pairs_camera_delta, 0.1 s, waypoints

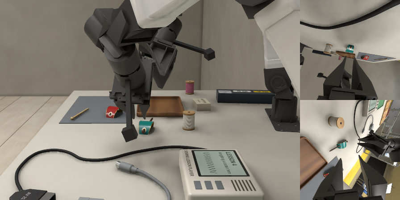R 32 -54 932, -37 75 -54, 8 -55 -83, 48. L -25 32 804, 17 44 88, -98 -2 20, 22. Camera 297, 0 -97 -25

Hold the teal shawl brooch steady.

R: position x=-14 y=+15 z=-11 rotation rx=+8.9 ry=-21.9 rz=+9.9 | L: position x=+1 y=-1 z=+1 rotation rx=+0.3 ry=+0.2 rz=+0.2
